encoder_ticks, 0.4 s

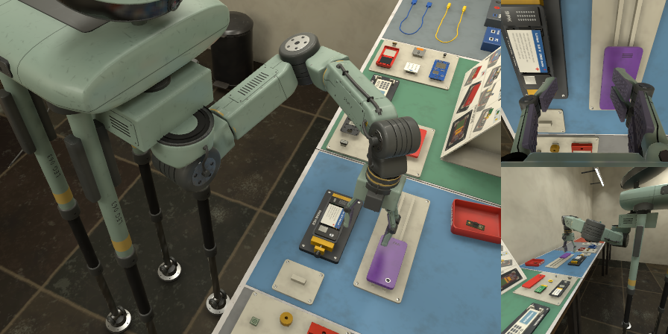R joints -86 104 74 118 -112 -95 42, 596 149 76, 0 -6 -100, 98 21 -1, 72. Torso joints 574. Base. Camera 787 -481 897, -43 54 -72, 79 62 -1
1075,3229,2892,3391,771,968,2526,72,574,0,0,2048

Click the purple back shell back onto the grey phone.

1192,3242,2955,3295,824,977,2521,72,574,0,0,2048
